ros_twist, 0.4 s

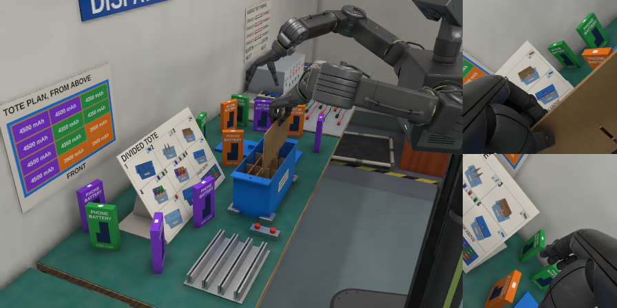R 561 -201 364, 0 0 -100, 100 0 0, 81, tips 13 -10 103, 18 89 104, 3 90 105, -11 90 102, -24 88 86. L 494 -38 287, 14 -3 -99, -95 28 -14, 0, tips 13 -34 104, 20 -44 104, 5 -43 106, -8 -35 48, -17 -32 46. Base. Camera 462 1233 839, 12 -87 -47, -99 -15 2

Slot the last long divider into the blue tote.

right_twist: {linear: {x: 0.000, y: 0.000, z: 0.000}, angular: {x: 0.00, y: 0.00, z: 0.00}}
right_gripper: {position: 0.081}
right_thumb: {thumb_x: 0.000, thumb_y: 0.000, thumb_z: 0.000}
right_index: {index_x: 0.000, index_y: 0.000, index_z: 0.000}
right_middle: {middle_x: 0.000, middle_y: 0.000, middle_z: 0.000}
right_ring: {ring_x: 0.000, ring_y: 0.000, ring_z: 0.000}
right_little: {little_x: 0.000, little_y: 0.000, little_z: 0.000}
left_twist: {linear: {x: 0.001, y: 0.001, z: -0.046}, angular: {x: 0.00, y: 0.00, z: 0.00}}
left_gripper: {position: 0.000}
left_thumb: {thumb_x: 0.000, thumb_y: 0.000, thumb_z: 0.000}
left_index: {index_x: 0.000, index_y: 0.000, index_z: 0.000}
left_middle: {middle_x: 0.000, middle_y: 0.000, middle_z: 0.000}
left_ring: {ring_x: 0.000, ring_y: 0.000, ring_z: 0.000}
left_little: {little_x: 0.000, little_y: 0.000, little_z: 0.000}
cmd_vel: {linear: {x: 0.000, y: 0.000}, angular: {z: 0.000}}
